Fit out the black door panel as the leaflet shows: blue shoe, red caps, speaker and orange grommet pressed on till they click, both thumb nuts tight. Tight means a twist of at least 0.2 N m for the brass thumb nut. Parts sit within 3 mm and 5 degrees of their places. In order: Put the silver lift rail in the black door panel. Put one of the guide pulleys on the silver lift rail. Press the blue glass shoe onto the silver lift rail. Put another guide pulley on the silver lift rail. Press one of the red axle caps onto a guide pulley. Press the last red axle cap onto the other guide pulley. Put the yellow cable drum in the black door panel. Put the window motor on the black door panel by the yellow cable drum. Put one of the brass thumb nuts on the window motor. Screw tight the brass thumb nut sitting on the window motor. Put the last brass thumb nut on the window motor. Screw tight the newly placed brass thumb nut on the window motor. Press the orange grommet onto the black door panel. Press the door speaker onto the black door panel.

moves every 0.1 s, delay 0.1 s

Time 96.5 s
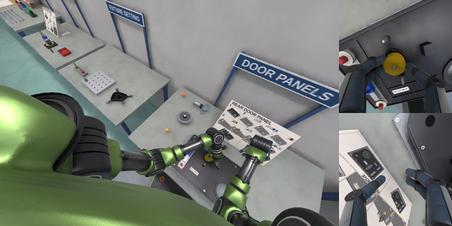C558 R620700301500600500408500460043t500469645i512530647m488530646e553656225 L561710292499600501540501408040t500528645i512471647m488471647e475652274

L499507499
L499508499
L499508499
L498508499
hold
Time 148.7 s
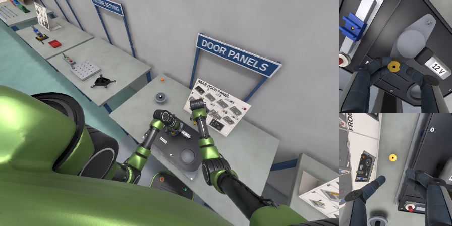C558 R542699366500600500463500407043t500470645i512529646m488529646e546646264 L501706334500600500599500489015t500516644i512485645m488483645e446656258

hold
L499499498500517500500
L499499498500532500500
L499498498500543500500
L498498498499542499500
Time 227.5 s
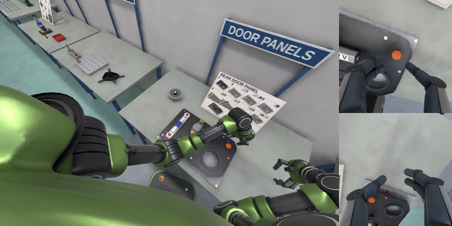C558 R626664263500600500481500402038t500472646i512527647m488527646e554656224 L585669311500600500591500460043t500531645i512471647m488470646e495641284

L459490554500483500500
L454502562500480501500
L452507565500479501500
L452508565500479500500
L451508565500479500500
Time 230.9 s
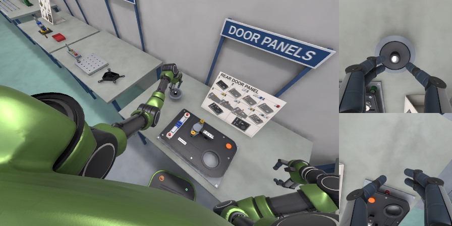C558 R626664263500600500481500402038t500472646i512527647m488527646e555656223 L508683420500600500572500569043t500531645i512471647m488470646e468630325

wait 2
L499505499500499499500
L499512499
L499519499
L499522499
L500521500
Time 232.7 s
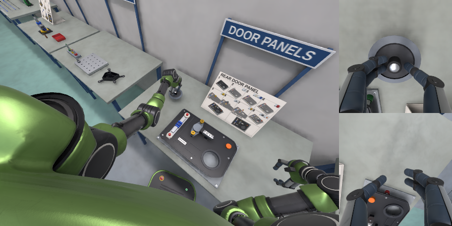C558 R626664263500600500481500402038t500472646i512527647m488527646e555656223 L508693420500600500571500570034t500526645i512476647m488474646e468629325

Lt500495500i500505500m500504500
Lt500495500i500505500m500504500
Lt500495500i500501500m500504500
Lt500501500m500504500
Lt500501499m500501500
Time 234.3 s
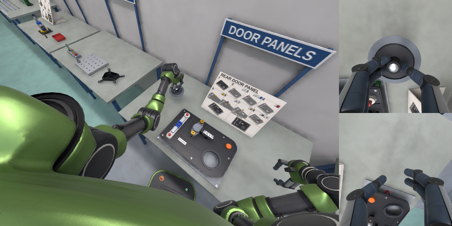C558 R626664263500600500481500402038t500472646i512527647m488527646e555656223 L513676407500600501581499559019t500517644i512480647m488481646e468636316

L527483424499526500500
L528485423499527500500
L528485423499527500500
L528485423499526500500
L527485423499526500500
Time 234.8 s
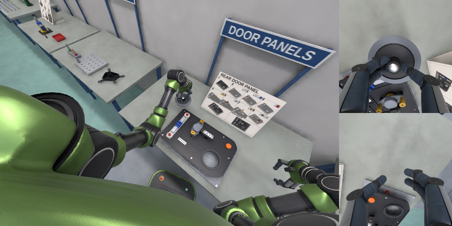C558 R626664263500600500481500402038t500472646i512527647m488527646e555656223 L523670380500600501595499530019t500517644i512480647m488481646e469645301

L527485422499526500500
L527486423499526500500
L528486423499526500500
L528486423499527500500
L528485423499527500500t500469483i500531485
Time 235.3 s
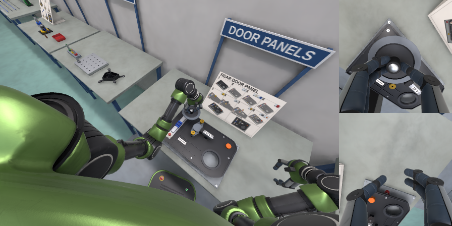C558 R626664263500600500481500402038t500472646i512527647m488527646e555656223 L535664347500600501600500491019t500517644i512480647m488481646e470650289

L528485423499526500500
L528485423499526500500
L527485422499526500500
L527485422499527500500
L527485423499526500500
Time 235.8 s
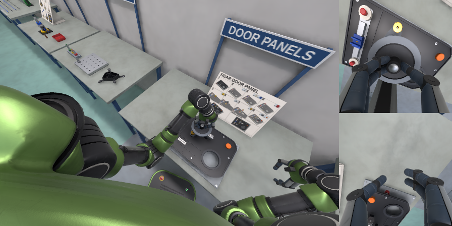C558 R626664263500600500481500402038t500472646i512527647m488527646e555656223 L547659317500600501590500457019t500517644i512481647m488481646e473651281

L527487424499526500500
L527498427499525500500
L524513433499523500500
L517534451499517500500
L509549471
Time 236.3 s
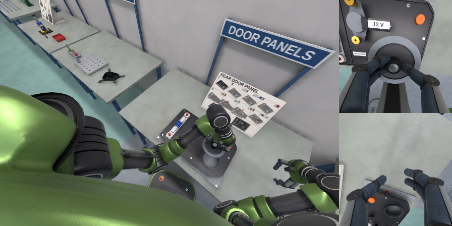C558 R626665263500600500481500402038t500472646i512527647m488527646e554656223 L556658291499600500573501431019t500517644i512481647m488481646e477651274

L502548487
L499537496
L499522499
L499513499
hold
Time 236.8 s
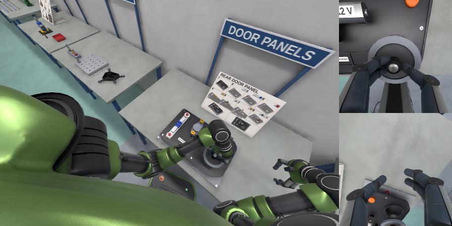C558 R626664263500600500481500402038t500472646i512527647m488527646e555656223 L558674286500600500569500427019t500517644i512481647m488481646e472653271

L499503499
hold
hold
hold
hold
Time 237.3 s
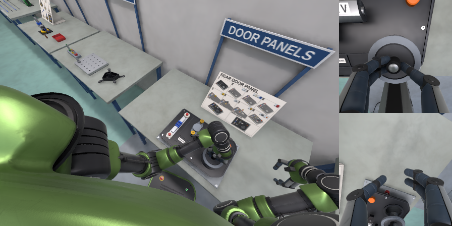C558 R626665263500600500481500402038t500472646i512527647m488527646e555656223 L558676286500600500569500427019t500517644i512481647m488481646e471653271

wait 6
L498499500
hold
hold
L500505498502501501500
L501512498504501502500
L501518497504501503500
L500520498
L499519499
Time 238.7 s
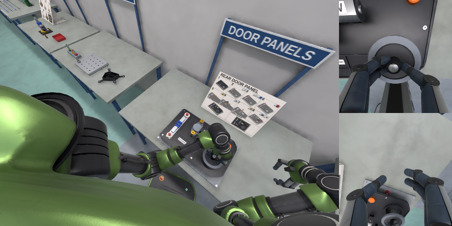C558 R626664263500600500481500402038t500472646i512527647m488527646e555656223 L558680286497600503568504427019t500517644i512481647m488481646e471653271

L498518500
L498514500t500470484i500532484
L499511500
L499508499
L499508499
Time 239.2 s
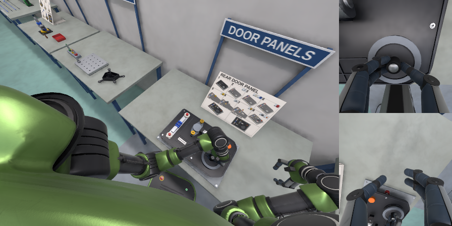C558 R626664263500600500481500402038t500472646i512527647m488527646e555656223 L558687286497600503568505427019t500517644i512481647m488481646e469654270

L499510499
L499512499
L498516500
L498519500t500468481i500529486m500527488
L498519500
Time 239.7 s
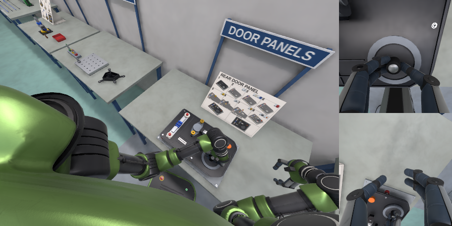C558 R627664264500600500481500402038t500472646i512527647m488527646e555656224 L560689286498600504568504427018t500516643i512481646m488481645e470654270

L498517500
L497511500
L497505501
L497501501
L497498500
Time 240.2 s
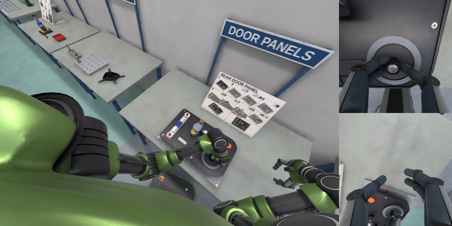C558 R627665264500600500481500402038t500472646i512527647m488527646e555656224 L559689286497600504568505427019t500515642i512480646m488480645e470654270

L497497500
L497496500
L498495500
L498495500
hold
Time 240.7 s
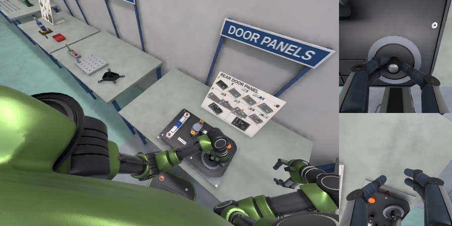C558 R626664263500600500481500402038t500472646i512527647m488527646e554656223 L558688286497600503568505427019t500516643i512480646m488481646e469654270

hold
Lt500483492i500516495m500514495
L498495500t500499500i500501500m500500501
Lt500501500i500499500m500499500
L498495500t500502500i500497500m500497500
L499495499t500502499i500497499m500496499
L499495499t500508500i500492500m500492500
L499487499t500519501i500485500m500485500
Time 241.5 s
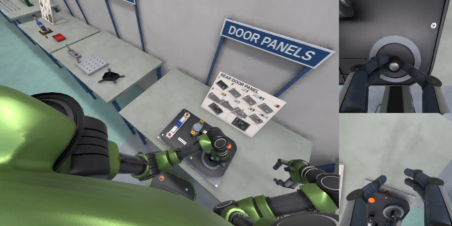C558 R626664263500600500481500402038t500472646i512527647m488527646e555656223 L558687286497600503568505427027t500521644i512477646m488477646e470654270

L497477501500499500500
L491467510500496499500t500511501
L483463522500492499500
L471469540500486500500
L462478553499481500500
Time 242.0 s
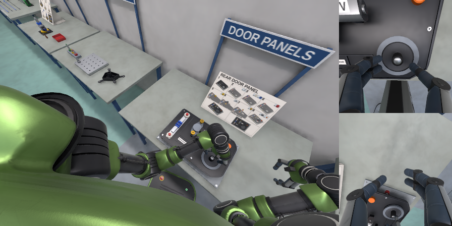C558 R626665264500600500481500402038t500472646i512527647m488527646e554656224 L556676290498600503572504430058t500539645i512463646m488463646e470653272

L455485563499478500500
L453488566499476499500
L452489567500476500500
L452489567500476500500
L452489567501476500500
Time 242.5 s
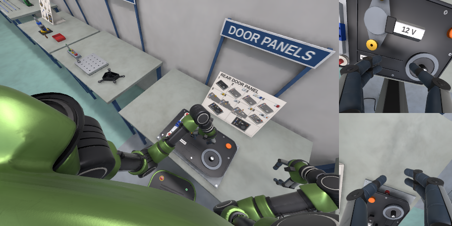C558 R626664263500600500481500402038t500472646i512527647m488527646e555656223 L539670315498600501590502455059t500539645i512463646m488463646e463654275

L452489567501476500500
L452489567501476500500
L452489568500476500500
L451489568500476500500
L452489568501476500500
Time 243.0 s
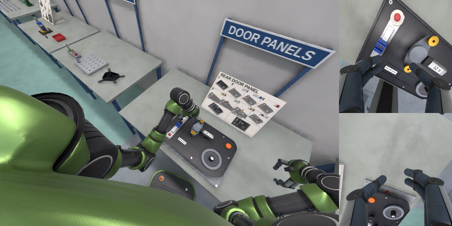C558 R627664263500600500481500402038t500472646i512527647m488527646e555656223 L518666345499600499600501491059t500539645i512463646m488463646e461653284

L452489567501476500500
L452489567501476499500
L454489564501477499500
L457491559501479500500
L468500544501484500500
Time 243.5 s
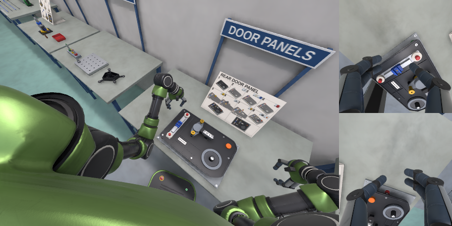C558 R627664263500600500481500402038t500472646i512527647m488527646e555656223 L499661371500600499597500523059t500539645i512463646m488463646e459649297

L479508528501490500500
L490510513
hold
L499502500
hold
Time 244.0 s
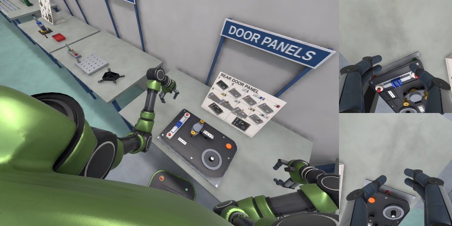C558 R626664263500600500481500402038t500472646i512527647m488527646e555656223 L494664379500600500595500532059t500539645i512463646m488463646e458648299

hold
hold
hold
hold
hold
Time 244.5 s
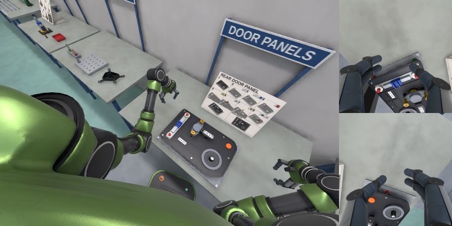C558 R626664263500600500481500402038t500472646i512527647m488527646e555656223 L494664378500600500595500532059t500539645i512463646m488463646e458648299

hold
hold
L500500499
hold
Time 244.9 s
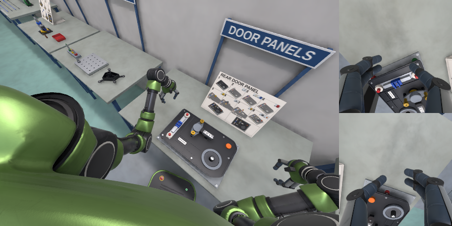C558 R626664263500600500481500402038t500472646i512527647m488527646e555656223 L494664378500600500595500531059t500539645i512463646m488463646e458648299

hold
hold
hold
L499499499
done
